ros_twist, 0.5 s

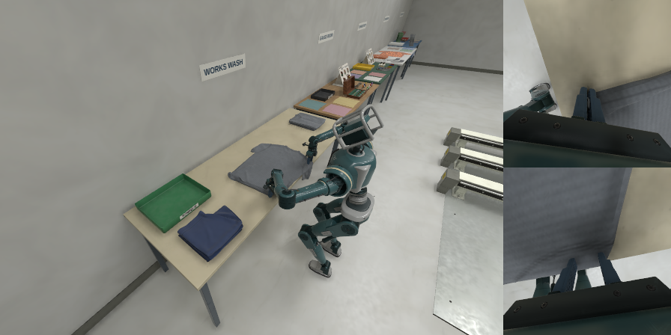R 376 -235 21, -1 0 -100, -1 -100 0, 40. L 418 307 27, 15 8 -99, 91 -40 10, 4. Base. Camera -132 1189 1110, 49 -61 -62, -79 -62 -2

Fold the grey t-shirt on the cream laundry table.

right_twist: {linear: {x: 0.000, y: 0.000, z: -0.016}, angular: {x: 0.00, y: 0.00, z: 0.00}}
right_gripper: {position: 0.040}
left_twist: {linear: {x: 0.000, y: 0.000, z: 0.000}, angular: {x: 0.00, y: 0.00, z: 0.00}}
left_gripper: {position: 0.006}
cmd_vel: {linear: {x: 0.000, y: 0.000}, angular: {z: 0.000}}
